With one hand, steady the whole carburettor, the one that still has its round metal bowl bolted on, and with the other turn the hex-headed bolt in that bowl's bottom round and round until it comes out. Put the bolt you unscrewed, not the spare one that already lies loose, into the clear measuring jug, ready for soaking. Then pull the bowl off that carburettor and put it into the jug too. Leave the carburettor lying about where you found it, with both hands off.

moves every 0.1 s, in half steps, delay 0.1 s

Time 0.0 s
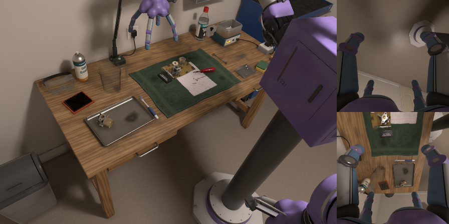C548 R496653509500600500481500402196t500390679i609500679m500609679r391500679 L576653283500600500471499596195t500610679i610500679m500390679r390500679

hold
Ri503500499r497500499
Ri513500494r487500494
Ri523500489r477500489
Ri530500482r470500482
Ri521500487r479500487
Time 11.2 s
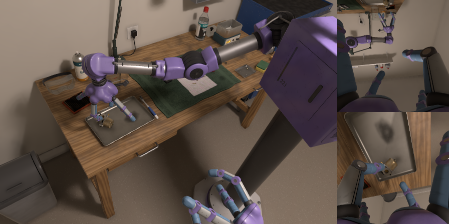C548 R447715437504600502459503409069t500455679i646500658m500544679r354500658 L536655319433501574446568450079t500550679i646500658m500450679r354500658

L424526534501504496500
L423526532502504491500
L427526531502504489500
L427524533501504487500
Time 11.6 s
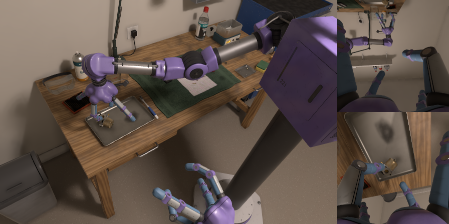C548 R447716437504600502459503409069t500455679i646500658m500544679r354500658 L520660327435501576446571454079t500550679i646500658m500450679r354500658

L426522535501506485500
L424522538500508484500
L427520539500510484500
L428516543500510484500
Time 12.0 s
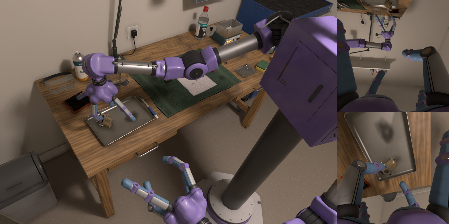C548 R447715437504600502459503409069t500455679i646500658m500544679r354500658 L505665335441506580451577458079t500550679i646500658m500450679r354500658

L428514545498510484500
L428514545498512484500
L428512545496514484500
L429510547496514484500
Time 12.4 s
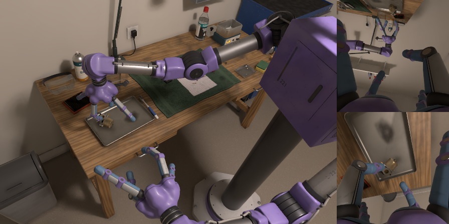C548 R447715437504600502459503409069t500455679i646500658m500544679r354500658 L489669345450512586457582463079t500550679i646500658m500450679r354500658

L429508549494516483500
L431508550492518483500
L443506546491518486500
L456504539491514490500
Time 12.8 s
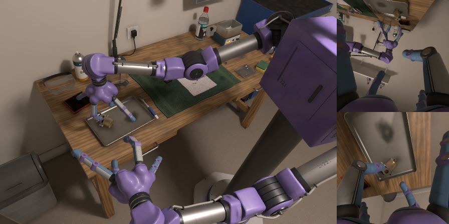C548 R447715437504600502459503409069t500455679i646500658m500544679r354500658 L475671356464521591461585465079t500550679i646500658m500450679r354500658

L469502527494510491500
L481500523494508493500
L489500515495506495500
L494500510497504497500
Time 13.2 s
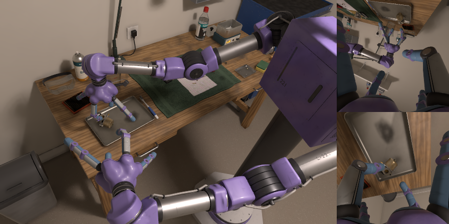C548 R447715437504600502459503409069t500455679i646500658m500544679r354500658 L470671362473526593463586465079t500550679i646500658m500450679r354500658

L497500505498502498500
hold
hold
hold
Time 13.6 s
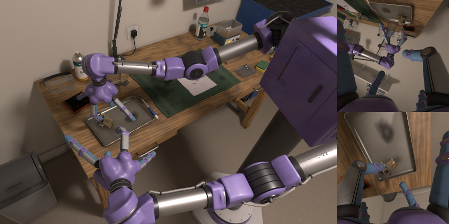C548 R447715437504600502459503409069t500455679i646500658m500544679r354500658 L469671363474528593463586464079t500550679i646500658m500450679r354500658

R500518502
R503536503500498502500
R505558503501498504500
R505566503501498506500
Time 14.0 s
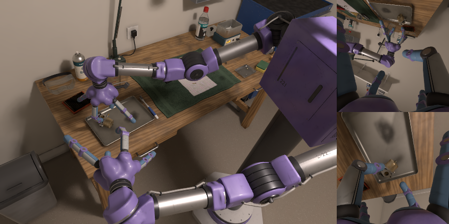C548 R447721437503600502460503408069t500455679i646500658m500544679r354500658 L469671363474528593463586464079t500550679i646500658m500450679r354500658

R503566503501500506500
R503556503501500506500
R502542502
R502532502
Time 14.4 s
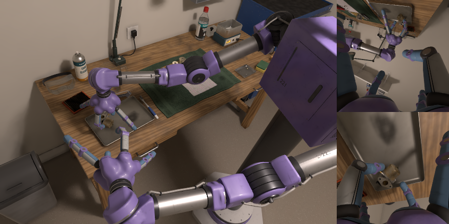C548 R448734438500600503460503408069t500455679i646500658m500544679r354500658 L469671363474528593463586464079t500550679i646500658m500450679r354500658

R500520502500500502500
R500514502
R500506500
hold
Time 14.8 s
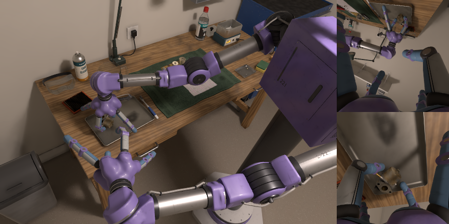C548 R448738438499600503461503408069t500455679i646500658m500544679r354500658 L469671363474528593463586464079t500550679i646500658m500450679r354500658

hold
Rt500505500m500495500
hold
Rt500505500m500494500
Rt500504500m500494500
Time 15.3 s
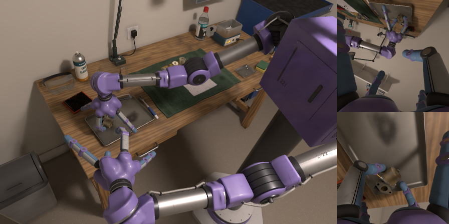C548 R448738438499600503460503408062t500459679i646500658m500541679r354500658 L469671363474528593463586464079t500550679i646500658m500450679r354500658

Rt500504500m500495500
Rt500504500m500494500
Rt500504500m500494500
Rt500504500m500494500
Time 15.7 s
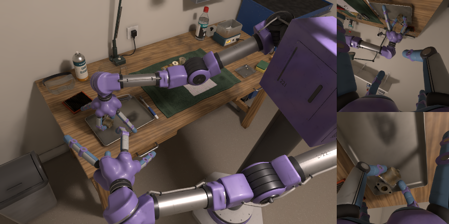C548 R448738438499600503460503408051t500464679i646500658m500535679r354500658 L469671363474528593463586464079t500550679i646500658m500450679r354500658

Rt500505500m500494499
Rt500501500m500497499
Rt500509496i498500502m500485493r502500502
Rt500518490i494500505m500472484r506500505
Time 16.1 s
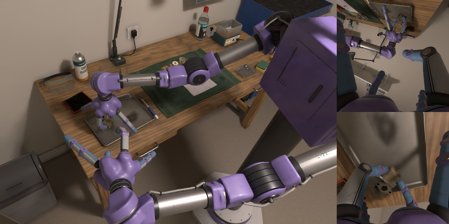C548 R448738438499600503460502408044t500467679i646500658m500531679r354500658 L469671363474528593463586464079t500550679i646500658m500450679r354500658

Rt500525486i492500507m500465478r508500507
Rt500524487i492500506m500466479r508500506
Ri492500506r508500506
Ri492500506r508500506
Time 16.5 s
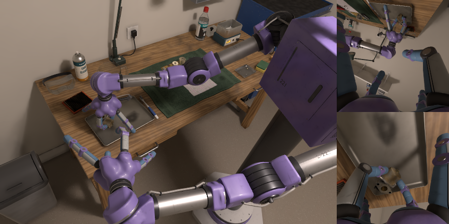C548 R448738438499600503460503408040t500469678i637500665m500529678r363500665 L469671363474528593463586464079t500550679i646500658m500450679r354500658

Ri492500505r508500505
Ri492500505r508500505
hold
Ri493500504r506500504
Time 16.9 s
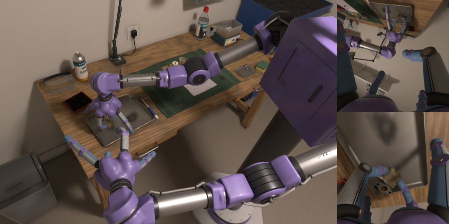C548 R448738438499600503460503408040t500469678i627500672m500529678r373500672 L469671363474528593463586464079t500550679i646500658m500450679r354500658

hold
hold
R500476500i497500501r500500499
R502448498500498500500
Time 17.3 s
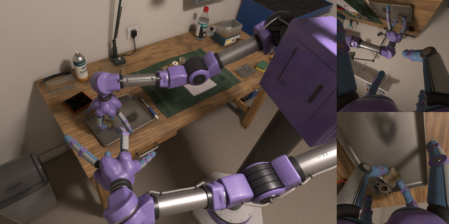C548 R448738438499600503460503408040t500469678i621500675m500529678r378500675 L469671363474528593463586464079t500550679i646500658m500450679r354500658

R505418493498492502500i497500501r500500499
R509402484495482505500i496500501r505500502
R515400468491466512500r506500503
R524408453488452517500
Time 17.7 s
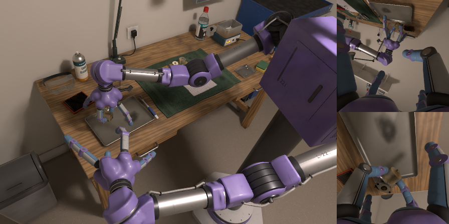C548 R449720436495600500469499405040t500469678i616500676m500529678r380500675 L469671363474528593463586464079t500550679i646500658m500450679r354500658

R532422441486440522500
R534430435487434523500
R536436432488432527500
R536438432489434533500
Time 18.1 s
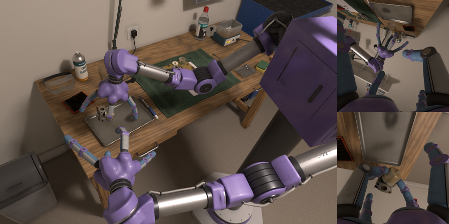C548 R455703423481597486514489402040t500469678i615500677m500529678r383500677 L469671363474527593463586464079t500550679i646500658m500450679r354500658

R536440432491434535500
R534440435496438536500 L500502502
R530446442498446535500 L497504513
R526454451499454531500 L493508524
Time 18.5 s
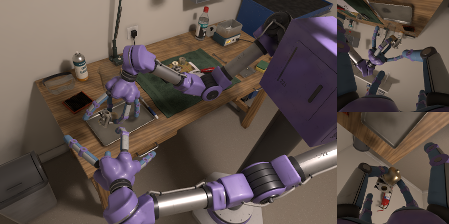C548 R462690408466589470559495420040t500469678i615500677m500529678r383500677 L469672364474528593463586464079t500550679i646500658m500450679r354500658

R520464461498464525500 L491510531
R514472470498474519500 L492508528
R510484481499484513500 L493506524
R506488488500490508500 L494506518500500500500
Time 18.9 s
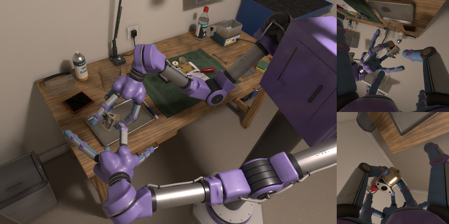C548 R466683400460583460577507437040t500469678i615500677m501529678r383500677 L468673370475527593463586464079t500550679i646500658m500450679r354500658

R503494495
hold
R500500500498500500500
hold
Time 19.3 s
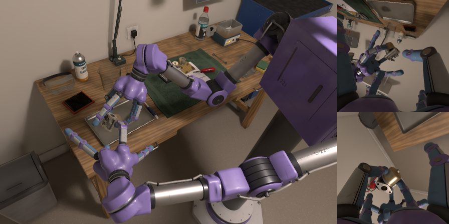C548 R466682399459582459579509439040t500469678i615500677m501529678r383500677 L467674371475527593463586465079t500550679i646500658m500450679r354500658

hold
hold
Rt500524487m498466480r501500500 L498502517497498503500t500499500m500501500
L493504534495498505500
L488508554493498506500
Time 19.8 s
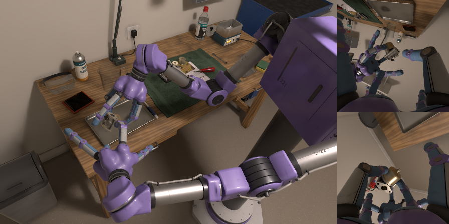C548 R466682399459581459579509439040t500469678i615500677m501529678r384500677 L467674372474528592463585464079t500549679i646500658m500450679r354500658

L483510561491496506500
L485514559493498506500
L486514548
L488512536
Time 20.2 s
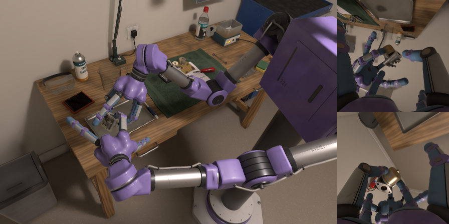C548 R466682399459581459579509439040t500469678i615500677m500529678r385500677 L464676384471532590460582459078t500549679i646500658m500451679r354500658

L490508529
L494506520500498500500
L496504511
L497502505
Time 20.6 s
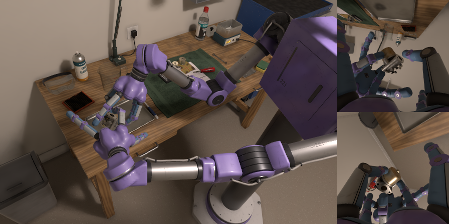C548 R466682399459581459579509439040t500469678i615500677m500529678r385500677 L462678391471532590460582459078t500549679i646500658m500451679r354500658

hold
L500500500
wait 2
Lt500495500m500505500
hold
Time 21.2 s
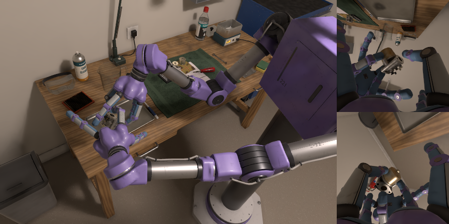C548 R466682399459581459579509439040t500469678i615500677m500529678r385500677 L462679391471532590460582458078t500549679i646500658m500451679r354500658

Lt500495500m500505500
Lt500495500m500505500
Lt500495500m500505500
Lt500495500m500505500
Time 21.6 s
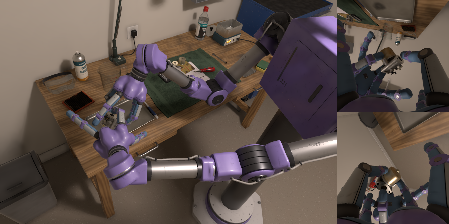C548 R466682399459581459579509439040t500469678i615500677m500529678r385500677 L462679391471532590460582458065t500542679i646500658m500457679r354500658

Lt500495500m500505500
Lt500495500m500505500
Lt500495500m500505500
Lt500495500m500505500
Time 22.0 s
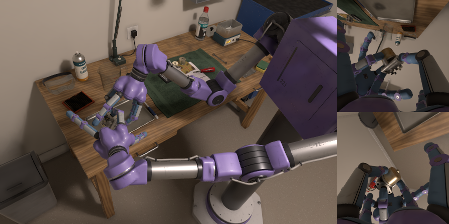C548 R466682399459581459579509439040t500469678i615500677m500529678r385500677 L462679391471532590460582458052t500535679i646500658m500463679r354500658

Lt500499500m500505500
Lt500499500m500501500
Lt500485493i497500502m500520490r503500502
Lt500471484i494500505m500538477r506500505
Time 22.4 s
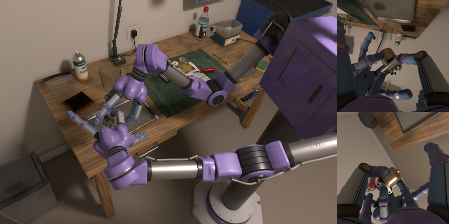C548 R466682399459581458579509439040t500469678i615500677m500529678r385500677 L462679391471532590460581458046t500533679i646500658m500467679r354500658

Lt500464476i492500506m500548464r508500506
Lt500467478i492500506r508500506
Lt500469480i492500506m499549463r508500506
Lt500470481i492500505m499550462r508500505
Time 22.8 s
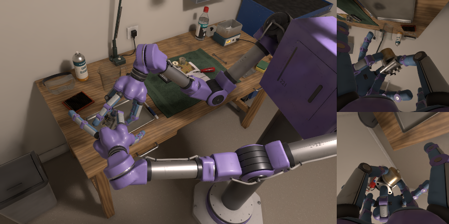C548 R466682399459581458579508439040t500469678i615500677m500529678r385500677 L462679392471531590459581458038t500526676i637500664m500469678r363500664

Li492500505r508500505
Li492500505r508500505
Li492500505m500550462r508500505
Rt500502496m500490494 Li491500505r509500505
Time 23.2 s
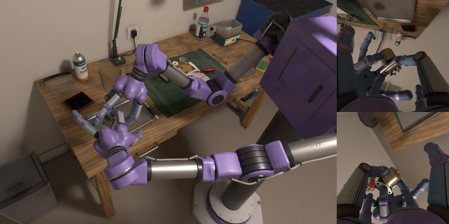C548 R466682399459581458579508439040t500469678i615500677m500529678r385500677 L462679392471531590459581458038t500526676i628500671m500469678r372500671

Rt500492497m500506499 Lt500471482i491500504r509500504
Rt500492497
Rt500490498m500506499
Rt500491502m500507499
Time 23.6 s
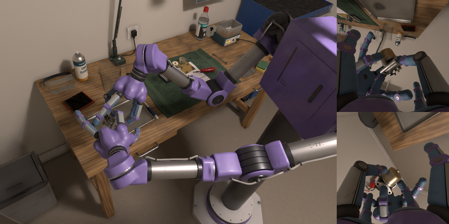C548 R466682399459581458579508439051t500463675i615500677m500533677r385500677 L462679391470532590460581458038t500526676i617500676m500469678r383500676

Rt500495503m500509501
Rt500498503m500509502
Rt500500502m500505502
Li499500501m500551461r501500501
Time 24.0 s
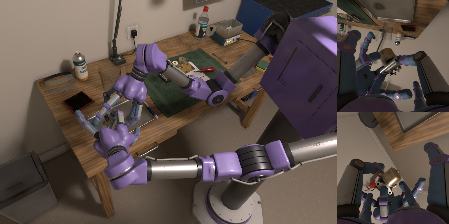C548 R466682399459581458579509439068t500455677i615500677m500542678r385500677 L462679391471532590460581458038t500526676i617500676m500469678r383500676

hold
hold
R510482510
R521460520
R530438532
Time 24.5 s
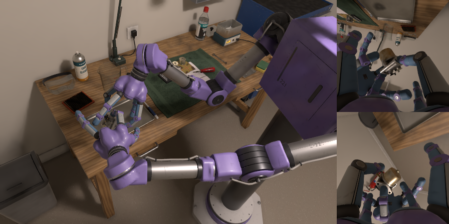C548 R467681400459581458579508439070t500455679i615500677m500545679r385500677 L462679391471532590460581458038t500526676i616500677m500469678r384500677

R536426539500500498500
R542422548491504496500
R541432552482512492500 L500500500502500500500t500472483m500551460
R532460550468520487500 L502502502506498490500
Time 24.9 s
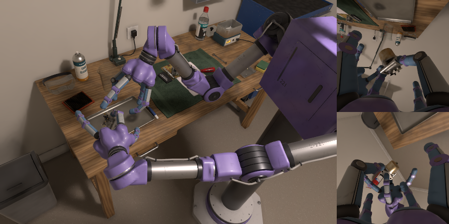C548 R475666408458580457578507437070t500455679i616500677m500545679r385500677 L462679391471532590460581458038t500526676i616500677m500469678r384500677

R522486544457524483500 L504504499512494483500
R518500541452524478500 L506504499517492474500
R517504539452522476500 L508506498523490466500
R515506538453522476500 L508506498524490462500
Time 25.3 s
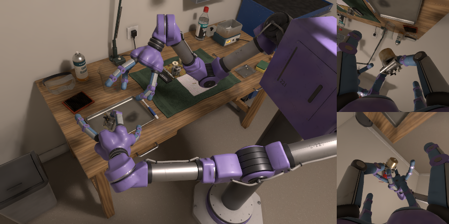C548 R480661417458571443565480427070t500455679i616500677m500545679r384500677 L462679391471528591471589464038t500526676i616500677m500469678r384500677

R514508536453520476500 L510508498524492462500
R512508534453518476500 L508504498526492463500
R508512525455516475500 L510508498528492459500t500472484m500551459
R502516510460514476500 L510508498529494455500
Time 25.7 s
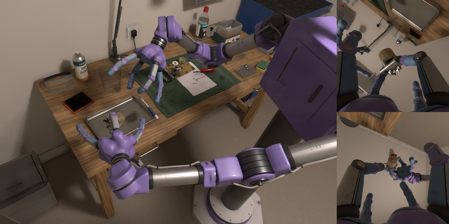C548 R483662424460557428548446430070t500455679i616500677m500545679r384500677 L464680391471519594500598480038t500526676i616500677m500469678r384500677

R494522493471508482500 L510510498530496452500
R487522480483504489500 L510508498530496452500
R489518478 L510508498527496457500
R492510483498500498500 L508506498523498464500
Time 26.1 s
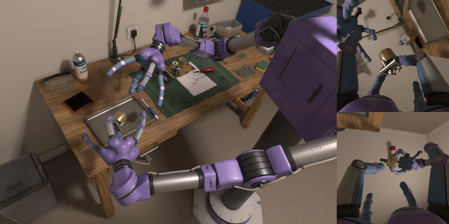C548 R482666423461546420534427441070t500455679i616500677m500544679r384500677 L466682391473509596535594501038t500526676i616500677m500469678r384500677

R496504491 L506504499518500471500
R497502497 L504502499514500478500m501552458
L504502499509500486500
L502502500506500490500
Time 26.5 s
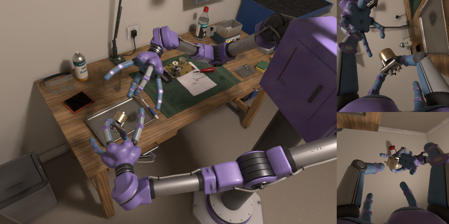C548 R481667420461545419534426442070t500455679i616500677m500545679r384500677 L468683390473502596555582514038t500526676i616500677m500469678r384500677

hold
L500500500
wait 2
Lt500473484i496500500m501552457r504500500
Li481500506r519500506
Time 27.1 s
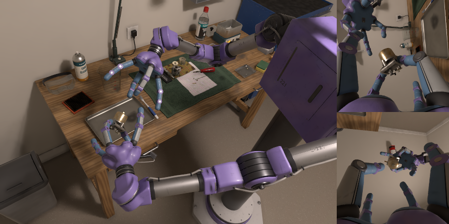C548 R481667420461545419534426442070t500455679i616500677m500545679r384500677 L468683390473500596559579516038t500526676i615500677m500469678r385500677

Li477500507r523500507
Li477500506r523500506
Li481500503r519500503
Li486500501r514500501
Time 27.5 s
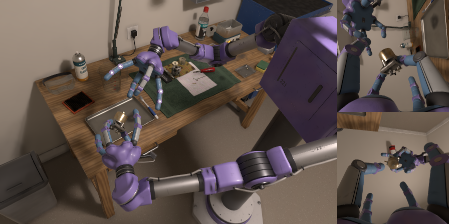C548 R481667420461545419534426442070t500455679i616500677m500545679r384500677 L468683390473501596559579516038t500526676i590500684m500469678r410500684

Li489500500r511500500
Li491500499r509500499
hold
hold
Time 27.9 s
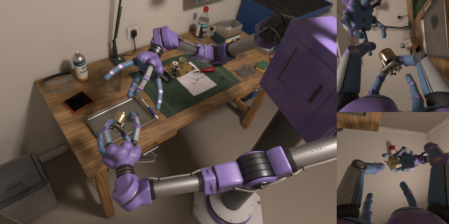C548 R481667420461545419534426442070t500455679i616500677m500545679r384500677 L468683390473501596559579516038t500526676i575500684m500469678r425500684

Rt500497501i502500500m500504501r498500499
Rt500486504i509500496m500519505r490500495
Rt500459506i520500489m500536505r483500491
Rt500449502i523500485m500550501r478500487
Rt500459496i518500487m500541496r484500489
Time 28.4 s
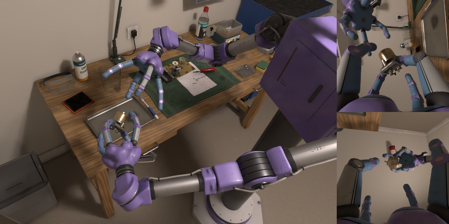C548 R481667420461545419534426442127t500425685i630500670m500571684r371500670 L468683390473501596559579516038t500526676i574500684m500469678r426500684

Rt500477494i512500491m500529494r487500489
Rt500488496r492500493
Rt500495499
Rt500497500
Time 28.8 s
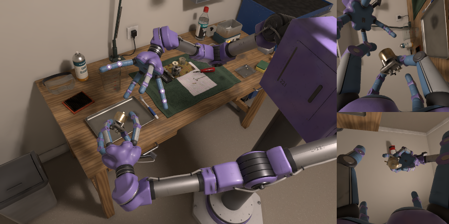C548 R481667420461545419534426442196t500392679i646500658m500608679r355500658 L468683390473501596559579516038t500526676i574500684m500469678r426500684

Rt500498500
hold
R500500500496504493500t500513500m500488500
R499502496489512480500
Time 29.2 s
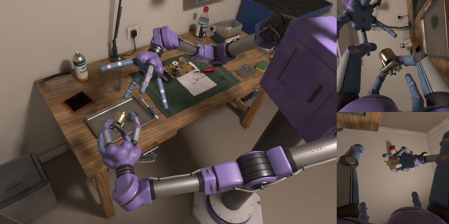C548 R481667420461545419533425442196t500390679i646500658m500608679r354500657 L468683390473501596559579516038t500526676i574500684m500469678r426500684

R499504494484520467500t500510499m500489500
R498506492480526455500t500506499m500489499
R496506491476528450500t500505500m500489500
R495506489474528449500t500506500m500488500
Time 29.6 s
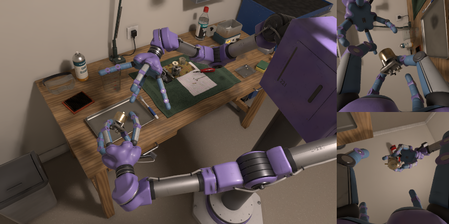C548 R481668419461545420503413450166t500405679i646500658m500591679r354500657 L468683390473501596559579516038t500526676i574500684m500469678r426500684

R496504491474530449500t500507500m500487500
R498506490474530449500t500508500m500488500
R498506490474528449500t500508500m500488500
R496506491474528449500t500508500m500488500
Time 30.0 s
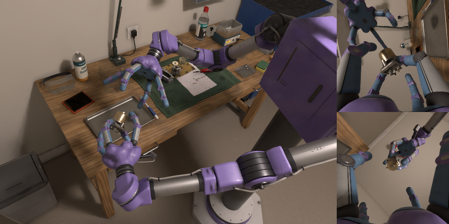C548 R480669417461544419460413472142t500414679i646500658m500576679r354500657 L468683390473501596559579516038t500526676i574500684m500469678r426500684

R496506491474528449500t500508500m500488500
R498506490474530449500t500509500m500488500
R496506491474530449500t500509500m500488500
R496506491474528449500t500509500m500488500
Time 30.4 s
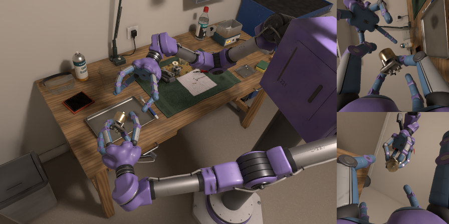C548 R479670415460543419426433500116t500425679i646500658m500561679r354500657 L468683390473501596559579516038t500526676i574500684m500469678r426500684

R496506491474528449500t500511500m500488500
R498504490474528449500t500512500m500488497
R497504488473528447500t500512500m500488492
R495506489472528447500t500512500m500490490
